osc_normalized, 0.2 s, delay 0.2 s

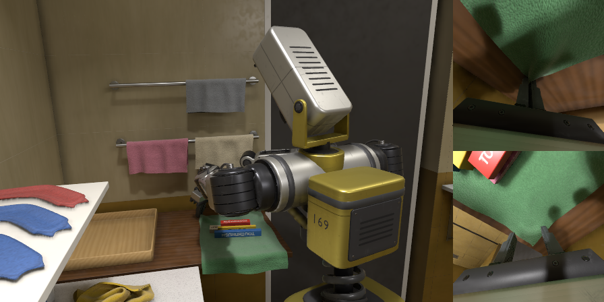R 550 -105 47, 8 -13 -99, 80 59 -1, 51. L 662 91 15, 31 16 -94, -46 89 0, 3. Base. Camera -528 501 571, 89 -41 -23, -42 -91 -3

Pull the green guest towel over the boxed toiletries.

[0.062, -0.059, -0.029, -0.067, -0.056, -0.064, -0.13, 0.000, 0.000, 0.000, 0.000, 0.000, 0.000, 1.00, 0.000, 0.000, 0.000]
